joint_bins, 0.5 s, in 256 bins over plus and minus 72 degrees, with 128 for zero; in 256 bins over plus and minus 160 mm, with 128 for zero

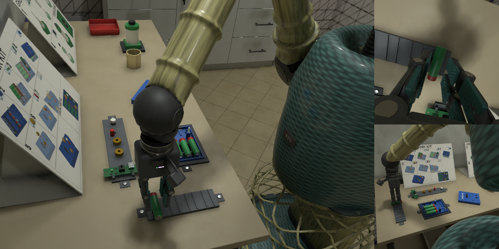R joints 150 -9 34 103 -12 -49 132, 632 137 54, -1 0 -100, 100 0 -1, 27. Torso joints 401. Camera 743 566 609, -28 -73 -62, -95 29 9

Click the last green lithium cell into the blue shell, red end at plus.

127 128 128 128 126 129 129 62 128
